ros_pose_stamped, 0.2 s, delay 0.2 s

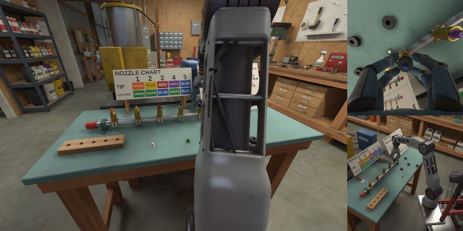R 653 -453 97, 0 0 -100, 94 35 0, 25, tips 18 -20 146, 18 21 146, -18 21 146, -18 -21 146. Base. Head -47 27. Camera 312 123 366, 61 -65 -46, -73 -68 0
pose: {position: {x: 0.6534, y: -0.4529, z: 0.0968}, orientation: {x: -0.569, y: -0.822, z: -0.002, w: 0.001}}
gripper: {position: 0.0253}
thumb: {thumb_x: 0.0183, thumb_y: -0.0198, thumb_z: 0.1465}
index: {index_x: 0.0184, index_y: 0.0215, index_z: 0.1461}
middle: {middle_x: -0.0184, middle_y: 0.0208, middle_z: 0.1462}
ring: {ring_x: -0.0184, ring_y: -0.0207, ring_z: 0.1463}
base: {forward: 0.0000, left: 0.0000, turn_left: 0.000}
head: {pan: -0.818, tilt: 0.480}

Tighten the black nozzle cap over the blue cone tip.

pose: {position: {x: 0.6533, y: -0.4529, z: 0.0968}, orientation: {x: -0.589, y: -0.808, z: -0.002, w: 0.001}}
gripper: {position: 0.0121}
thumb: {thumb_x: 0.0183, thumb_y: -0.0129, thumb_z: 0.1465}
index: {index_x: 0.0184, index_y: 0.0150, index_z: 0.1461}
middle: {middle_x: -0.0184, middle_y: 0.0145, middle_z: 0.1462}
ring: {ring_x: -0.0184, ring_y: -0.0142, ring_z: 0.1463}
base: {forward: -0.0001, left: -0.0001, turn_left: 0.000}
